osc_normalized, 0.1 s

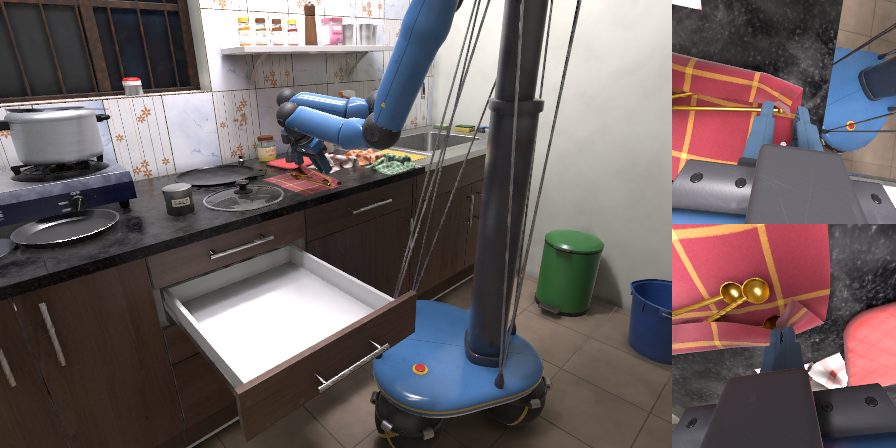R 574 -203 856, -8 -12 -99, 83 -56 0, 1. L 433 -64 866, -32 -46 -82, -83 56 1, 22. Base. Camera 61 1174 1182, 25 -90 -37, -97 -25 -4

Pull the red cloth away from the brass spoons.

[-0.025, -0.037, 0.011, 0.052, -0.029, 0.001, 1.00, 0.000, 0.000, 0.000, 0.000, 0.000, 0.000, 0.52, 0.000, 0.000, 0.000]
